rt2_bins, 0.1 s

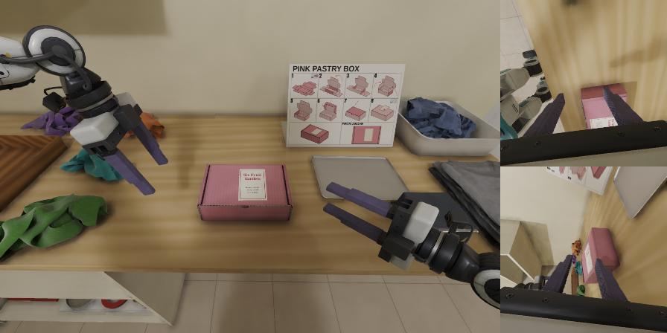R 440 -181 136, 71 68 -20, -19 -8 -98, 50. L 482 221 171, 0 -25 -97, 100 0 0, 84. Base. Camera 153 1 505, 73 1 -69, 1 -100 0

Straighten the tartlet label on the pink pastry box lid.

1 128 128 128 128 128 128 155 128 128 128 128 128 128 89 128 128 128
